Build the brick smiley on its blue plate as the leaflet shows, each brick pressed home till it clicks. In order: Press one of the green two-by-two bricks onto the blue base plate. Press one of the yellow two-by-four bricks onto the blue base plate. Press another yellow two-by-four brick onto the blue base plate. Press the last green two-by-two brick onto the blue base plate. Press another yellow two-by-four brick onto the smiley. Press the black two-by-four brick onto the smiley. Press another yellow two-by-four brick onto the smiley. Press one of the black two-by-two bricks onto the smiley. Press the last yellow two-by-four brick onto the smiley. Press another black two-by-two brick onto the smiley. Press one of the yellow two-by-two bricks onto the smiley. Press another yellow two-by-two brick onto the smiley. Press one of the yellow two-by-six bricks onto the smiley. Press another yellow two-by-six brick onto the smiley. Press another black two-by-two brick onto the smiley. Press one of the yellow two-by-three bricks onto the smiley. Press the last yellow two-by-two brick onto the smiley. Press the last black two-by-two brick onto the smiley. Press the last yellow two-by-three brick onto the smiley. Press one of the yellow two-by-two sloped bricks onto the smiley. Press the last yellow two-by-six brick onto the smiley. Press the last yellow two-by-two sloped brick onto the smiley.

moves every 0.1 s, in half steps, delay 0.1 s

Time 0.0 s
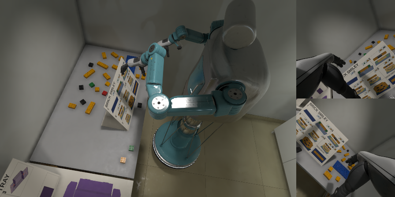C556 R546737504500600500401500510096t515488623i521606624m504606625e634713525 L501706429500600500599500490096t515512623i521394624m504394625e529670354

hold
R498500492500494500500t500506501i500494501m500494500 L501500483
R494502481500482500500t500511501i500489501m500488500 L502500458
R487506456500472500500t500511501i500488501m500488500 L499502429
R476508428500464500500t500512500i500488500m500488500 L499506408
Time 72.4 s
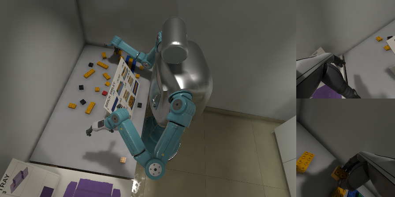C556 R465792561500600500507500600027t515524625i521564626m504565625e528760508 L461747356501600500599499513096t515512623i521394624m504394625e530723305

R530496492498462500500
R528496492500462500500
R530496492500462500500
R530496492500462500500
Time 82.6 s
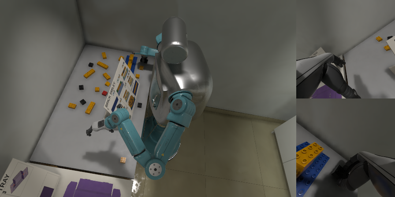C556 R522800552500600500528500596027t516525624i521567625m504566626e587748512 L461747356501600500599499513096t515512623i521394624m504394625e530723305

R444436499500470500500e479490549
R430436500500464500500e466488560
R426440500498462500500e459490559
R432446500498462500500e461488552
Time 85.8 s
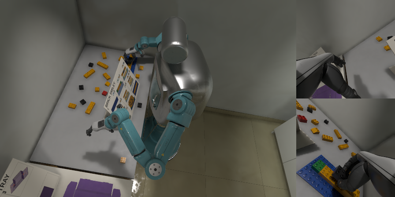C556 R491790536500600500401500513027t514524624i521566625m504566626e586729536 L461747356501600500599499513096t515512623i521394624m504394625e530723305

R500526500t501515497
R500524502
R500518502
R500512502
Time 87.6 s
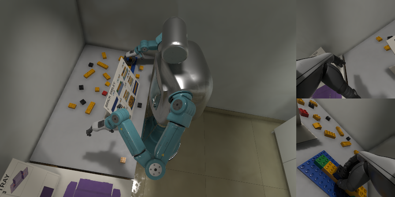C556 R491798536499600501401499513026t515524624i521565625m505565625e586732534 L461747355501600500599499513096t515512623i521394624m504394625e530723305

Rm500488496
Ri500481493
hold
R506522500
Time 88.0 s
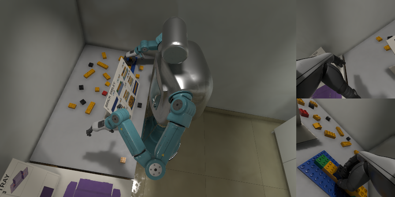C556 R491798536499600501401499513025t514525624i521565625m504565625e586732534 L461747355501600500599499513096t515512623i521394624m504394625e530723305

R506526500t504534487i499481493
R506528500
hold
hold
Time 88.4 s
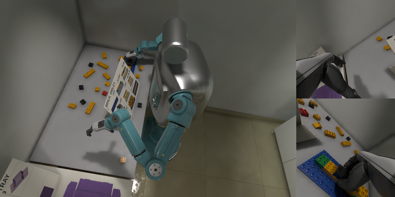C556 R491799536499600501401499513025t514525624i522565625m504565625e586733534 L462747355500600500599499513096t515512623i521394624m504394625e530723305

hold
hold
R502506500t502518495i499490497m500493498
R500496500t500499500i500499500m500499500
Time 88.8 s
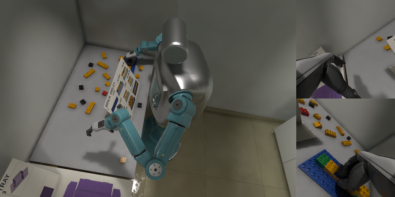C556 R491800536499600501401499513025t515525624i522565625m504566625e585733533 L461747355501600500599499513096t515512623i521394624m504394625e530723305

R500494500500500500500i500501500m500501500
R498492500t500499500i500501500m500502500
R498484500t500500499i500502500m500502500
R500472500t500499500i500502500m500503500
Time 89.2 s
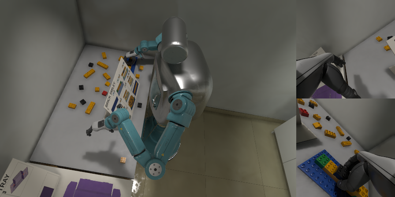C556 R491798536499600500401499513030t514522624i522567625m504568626e586733534 L461747356501600500599499513096t515512623i521394624m504394625e530723305

R500462500t500493500i500510500m500509500
R506462500t501490500i500512500m500512499
R534476500t501492500
R560494500m500505500e556472471
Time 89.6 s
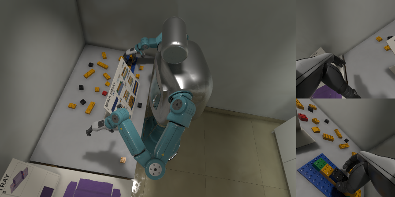C556 R492791536499600500401499513048t515515624i522578625m504577625e587730535 L461747356501600500599499513096t515512623i521394624m504394625e530723305

R548508499t500499500e542492465
R520516499e516512473
R504524500
R504524500
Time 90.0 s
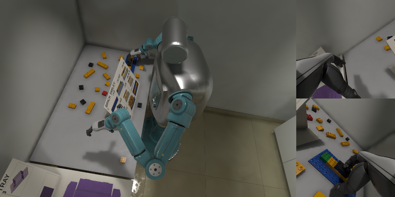C556 R500793536499600501401499513052t515513624i522580625m504580625e595727529 L461747356501600500599499513096t515512623i521394624m504394625e530723305

R508528498
R510534497m500502501
R510538499i500501501
R510540497m501503502
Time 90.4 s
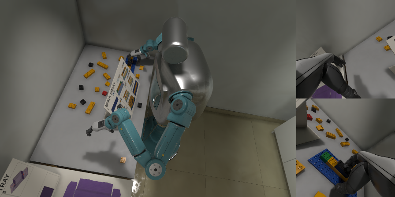C556 R500794536495600502401495513051t515513624i521580624m504579624e595729527 L462747355500600500599500513096t515512623i521394624m504394625e530723305

hold
Ri500502502
Rm501504503
hold
Rm501505502
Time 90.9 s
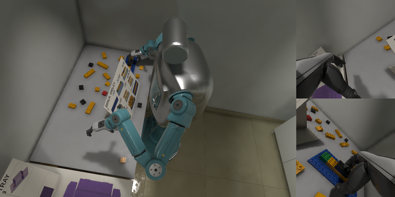C556 R500794536493600502401493513051t515513624i521579625m504578625e596728527 L462747355500600501599500513096t515512623i521394624m504394625e530723305

R506528500i500503501m501506502
R500506500i500504501m502506502
R496494500m502506502
R494494500
R496490498500496498500
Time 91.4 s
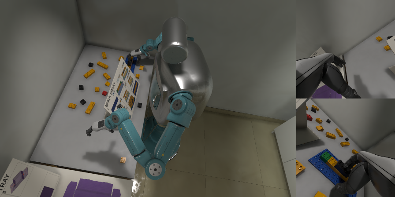C556 R500793536497600501401497513054t515513624i521582626m505582626e595728528 L461747356501600500599499513096t515512623i521394624m504394625e530723305

R496480494500492508500i500498500m500501500
R483476485501484510500i500498499m499498499
R460480474500476504500m499496498
R438486462500470498500
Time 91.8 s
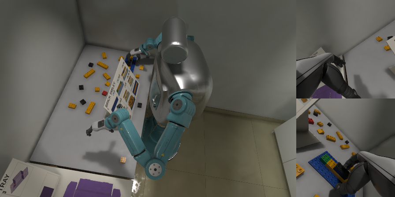C556 R498790535494600501400494507055t515513624i521581626m505584627e595726530 L461747356500600500599500513096t515512623i521394624m504394625e530723305

R423494451500466496500
R417498445500464496500
R414500441500464498500
R412500441500466498500
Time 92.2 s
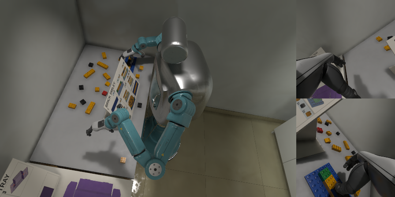C556 R483788525496600499401496483053t515513624i521580625m505581625e579727543 L461747356501600500599499513096t515512623i521394624m504394625e530723305

R412502441500466498500
R412502441500466498500
R414502441500466498500e380508507
R419504447500468498500e393520488
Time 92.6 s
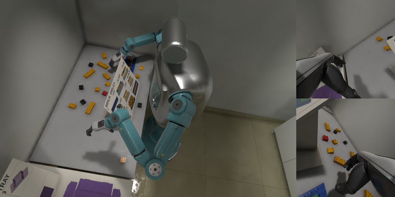C556 R465788512498600499409498459053t515513624i521580625m504581625e553728551 L461747356501600500599499513096t515512623i521394624m504394625e530723305

R425508450500468498500
R439514458500470500500
R460520470500476500500
R479520483500486500500
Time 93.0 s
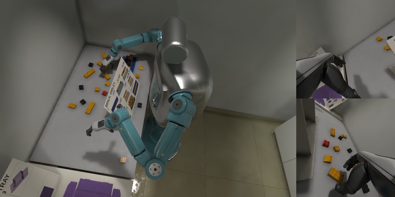C556 R449790502500600500421500439053t515513624i521580625m504581625e532733547 L461747356501600500599499513096t515512623i521394624m504394625e530723305

R492510493498494500500
hold
hold
hold
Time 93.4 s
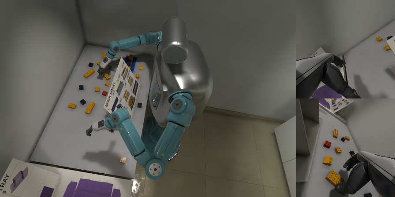C556 R447792500500600500425500434053t515513624i521580625m504581625e529735544 L461747356501600500599499513096t515512623i521394624m504394625e530723305

hold
R500526500t500503500i500497500m500498500
R500550502t500505500i500495500m500495500
R500552500
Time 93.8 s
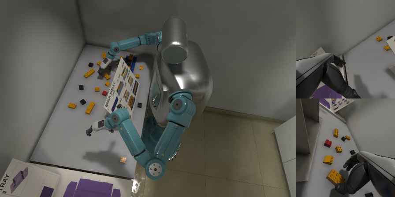C556 R447796500500600499425500434051t515514624i521579625m505580625e529736544 L461747356501600500599499513096t515512623i521394624m504394625e530723305

R500538500502500502500t500504500i500495500m500495500
R502522500t500504500i500495500m500496500
R502512502500500500500i500495500m500496500
Rt500503500i500495500m500496500
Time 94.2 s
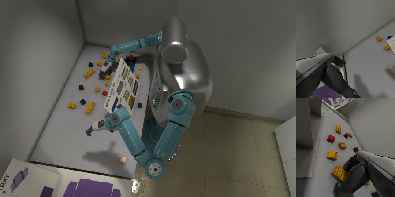C556 R447803500500600500425500434039t515519624i521573625m505574625e529739541 L461747356501600500599499513096t515512623i521394624m504394625e530723305

Rt500503500i500495500m500496500
Rt500503500i500495500m500496500
Rt500503500i500495500m500496500
Rt500503500i500495500m500496500
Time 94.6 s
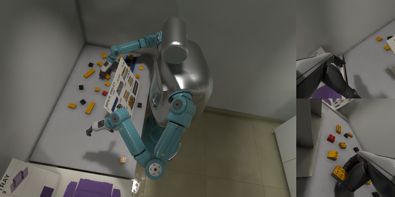C556 R447803501500600500425500434031t515522624i521567625m505569625e529739541 L461747356501600500599499513096t515512623i521394624m504394625e530723305

Rt500499500i501500500m499496500
Ri500501500m499495500
Rt500506500i500495499m500499500
Rt501514498i499491498m500499499
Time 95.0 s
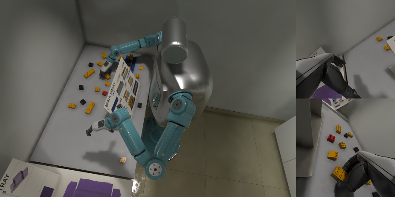C556 R447803501500600500425500434030t515521624i521566626m504565625e529739541 L461747356501600500599499513096t515512623i521394624m504394625e530723305

R498486500t501518496i499489497m501498498
R498460500m500496498
R504446508500506502500t501517496i500487496m500494498
R521456523500516500500
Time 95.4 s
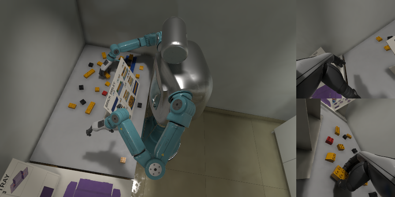C556 R447798501500600500424500434027t515524624i521565626m504566625e529738542 L461747356501600500599499513096t515512623i521394624m504394625e530723305

R540474540500528500500
R555488549500534500500
R563498546500536500500e577478521
R560502536500538498500
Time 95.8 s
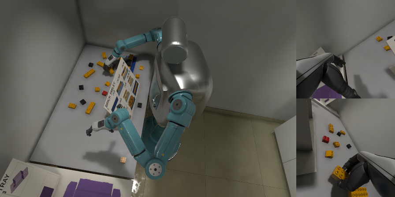C556 R456793509499600500413499451027t515524624i522565626m504566625e539731549 L461747356501600500599499513096t515512623i521394624m504394625e530723305

R560502528500540498500
R560500524500540500500
R563494520500538500500
R567488518500538498500
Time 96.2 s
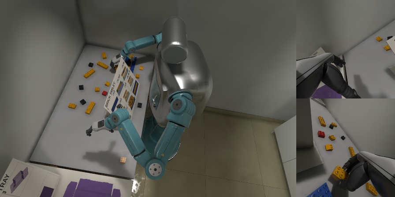C556 R469793515499600499402499478027t515524624i522565626m504566625e556731548 L461747356501600500599499513096t515512623i521394624m504394625e530723305

R569484518502538498500
R571480520502536498500
R563486518500530498500
R547498513500524500500
